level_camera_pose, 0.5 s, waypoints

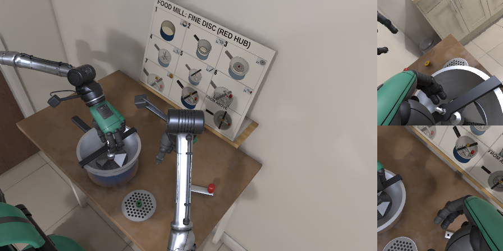R -11 585 428, -33 93 -15, 34 26 90, 40, tips 15 19 124, 24 74 125, 7 74 126, -10 40 66, -22 39 60. L -184 677 521, 0 100 -5, -75 3 66, 38, tips 14 -20 125, 24 -73 125, 6 -73 126, -10 -41 65, -21 -39 59. Base. Camera 804, 7 74 67, 100 -10 0
R497646357467593485534526590040t500500500i500500500m500500500r500500500l500500500 L454669380500600495425503566038t500500500i500500500m500500500r500500500l500500500 B500500500

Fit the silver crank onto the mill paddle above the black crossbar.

R505658359477597487530519593031t500505500i499498500m500497500r500500499 L452658383496600495419500559038t500501500l500500499
